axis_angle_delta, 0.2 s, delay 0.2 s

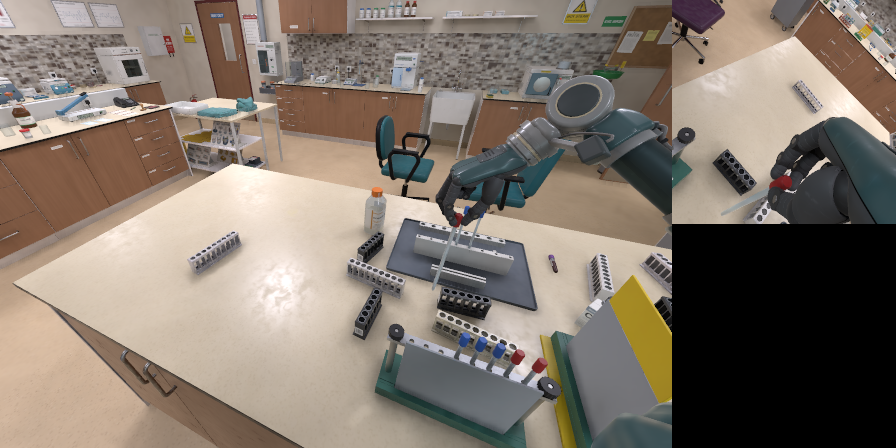R 379 -446 372, 2 4 -100, 64 76 4, 4, tips 16 39 123, 22 60 124, 3 57 120, -10 40 66, -21 39 59. Base. Head -29 35. Camera 128 -49 655, 71 -39 -58, -48 -88 0

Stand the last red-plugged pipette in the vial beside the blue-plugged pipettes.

position: -5.7 4.8 1.2; rotation: 0.00 0.05 1.00 28.7; gripper: 0.0; thumb: 0.0 1.0 -0.4; index: -0.1 -0.6 -0.2; middle: 0.1 -0.4 -0.2; ring: 0.0 0.0 0.0; little: 0.0 0.0 0.0
base: 0.0 0.0 0.0
head: 0.1 -0.1
